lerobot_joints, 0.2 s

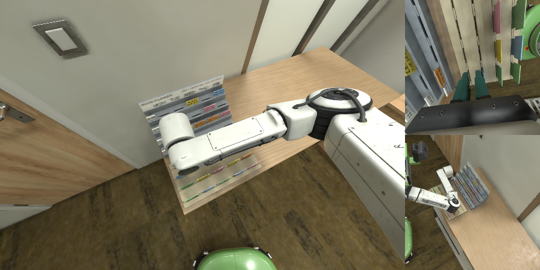R joints 23 71 -110 123 63 -85 -6, 670 239 87, 0 0 -100, -93 -37 0, 16. Torso joints 521. Base. Head -4 62. Camera 506 190 596, 47 -4 -88, -8 -100 0
{"j1.pos": 22.7, "j2.pos": 70.6, "j3.pos": -110.4, "j4.pos": 123.4, "j5.pos": 62.6, "j6.pos": -85.0, "j7.pos": -6.2, "grip.pos": 17, "t1.pos": 520.5, "forward.pos": 0.0, "left.pos": 0.0, "turn_left.pos": 0.0, "pan.pos": -4.3, "tilt.pos": 61.9}

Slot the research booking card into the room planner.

{"j1.pos": 19.4, "j2.pos": 68.0, "j3.pos": -112.1, "j4.pos": 124.4, "j5.pos": 59.6, "j6.pos": -85.8, "j7.pos": -1.2, "grip.pos": 17, "t1.pos": 519.7, "forward.pos": -0.1, "left.pos": 0.0, "turn_left.pos": 0.0, "pan.pos": -4.4, "tilt.pos": 61.9}
